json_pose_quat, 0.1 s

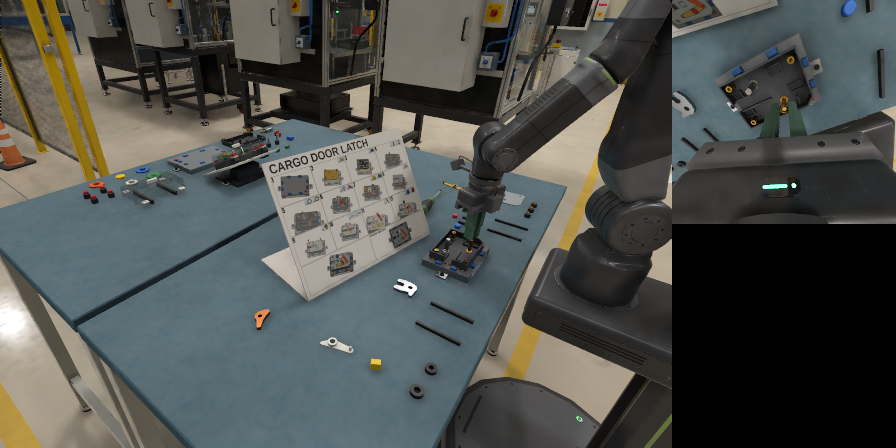R 332 78 78, 0 0 -100, -34 -94 0, 13. Base. Camera 141 887 553, 51 -69 -52, -80 -60 2
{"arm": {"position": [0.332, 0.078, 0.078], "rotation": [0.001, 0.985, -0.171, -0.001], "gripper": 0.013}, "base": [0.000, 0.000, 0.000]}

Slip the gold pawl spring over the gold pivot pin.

{"arm": {"position": [0.328, 0.078, 0.075], "rotation": [0.001, 0.985, -0.171, -0.002], "gripper": 0.000}}
